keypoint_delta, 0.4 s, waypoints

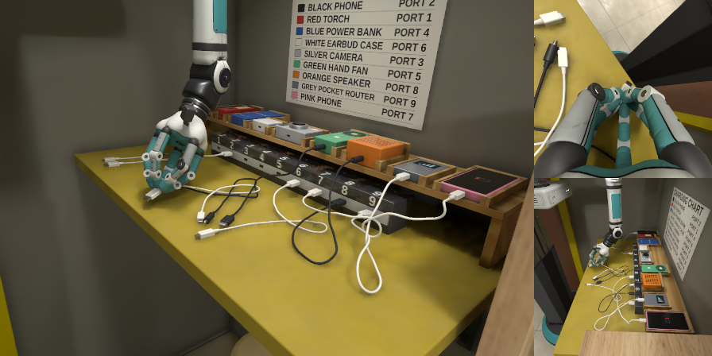R -190 260 662, -30 77 -57, -73 20 65, 9, tips 0 -13 146, 7 -3 143, 8 9 145, -5 11 145, -10 -5 145. Base. Camera 300, 2 34 94, 100 -5 0

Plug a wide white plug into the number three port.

R504490496502502503514498489t500503498i501500500m497496497r501495498l503503498 B500500500
